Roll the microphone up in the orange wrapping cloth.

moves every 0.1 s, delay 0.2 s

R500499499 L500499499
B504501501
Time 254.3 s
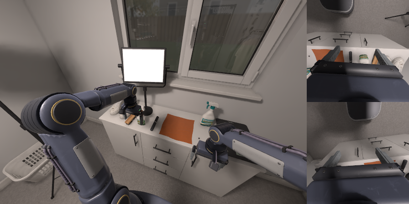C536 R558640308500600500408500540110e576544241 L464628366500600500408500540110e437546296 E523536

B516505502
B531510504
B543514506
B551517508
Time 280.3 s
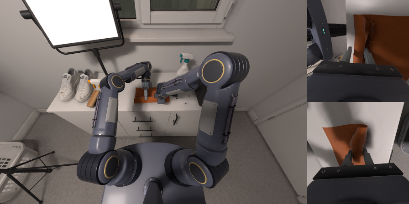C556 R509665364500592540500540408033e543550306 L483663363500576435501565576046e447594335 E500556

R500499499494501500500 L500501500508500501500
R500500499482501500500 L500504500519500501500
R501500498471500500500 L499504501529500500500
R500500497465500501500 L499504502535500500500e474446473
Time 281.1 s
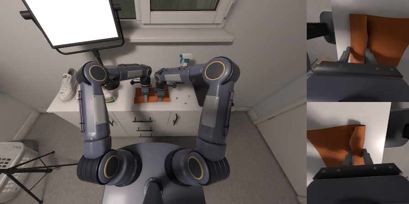C556 R509665363500597475499475403032e553572324 L482666364499600497500503600046e436564319 E500556

R500494497468500500515 L502498500531501499500
R501496497481499500500 L502498499519500499500
R500498497492499500500
R500499498
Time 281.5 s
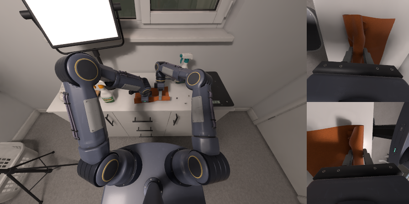C556 R509663363499577437500437423042e544593334 L483665365500592539501461592031e445551307 E500556

R500500499501500499500 L500500499499500500500
R500503499511500499500 L500500499490500500500
R500505500523500499500 L499500499479500500500
R500504501532500500500e526448478 L499500498469500500500
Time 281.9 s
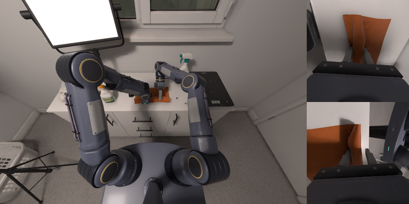C556 R509664363499578437500437422047e545590333 L483665365500592538501462592031e444552308 E500556

R501502502537500500500 L500500496463500499500
R501501503540500500500 L502499495459500499500
R500500502540500500500 L501498495460500499500
R500499501538500500490 L501497496462500499500
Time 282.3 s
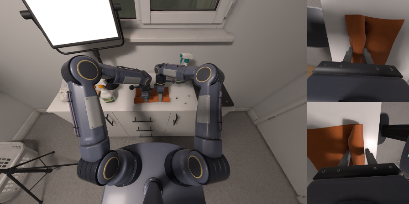C556 R509665364500598480499480402047e554567321 L482665364500600492500508600031e437568322 E500556

R499498501535500500481 L500495497465500500500
R498498500529499501500 L500494497471500500515
R498498498515499501500 L499496498484500501500
hold
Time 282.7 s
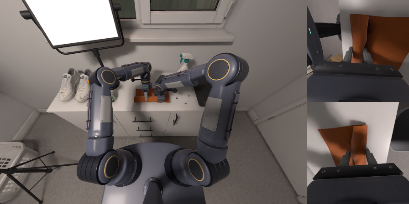C556 R509666365501594533499533406047e545551307 L483664363501582442501558582031e445591334 E500556

hold
hold
hold
R500499500497500500500 L500500499504500500500
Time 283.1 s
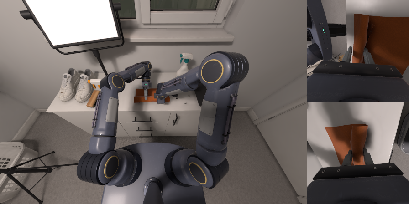C556 R509665364500591540500540409033e543550305 L482663363500576435500565576046e447594335 E500556

R500500499487501500500 L500503499514500500500
R501500498476501500500 L500505500525500500500
R500500497466500501500 L500504501534500500500e474446475
R499499496461500501500 L500502502538500500500
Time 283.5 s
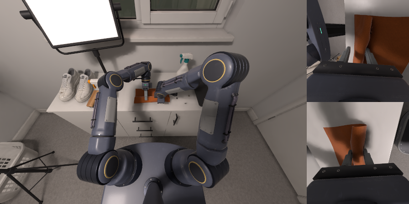C556 R509666364502597524499524403033e550555311 L483665363500587451500549587046e442583331 E500556

R499499496460500501500 L500501503539500500500
R499498496460500501500 L500500502540500500500
R500496496463500501500 L500498501538500500481
R500494496466500500500 L501497501535501500500
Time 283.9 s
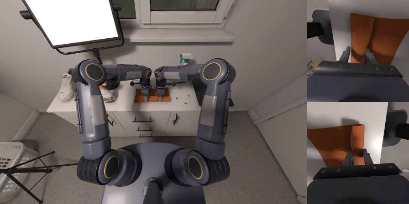C556 R509665364500597474499474403032e552575326 L482666364500600498500502600046e437561317 E500556

R500494497475500500515 L502498499524501499500
R500497498488500500500 L502499498511501499500
hold
R500499499500499499500 L500499500
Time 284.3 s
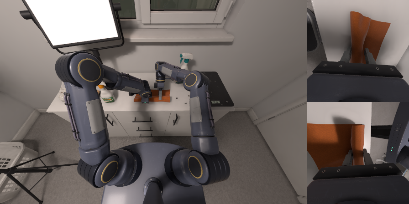C556 R509663363498577436500436423032e544593334 L482665364501592540501460592033e447550306 E500556

hold
hold
hold
hold
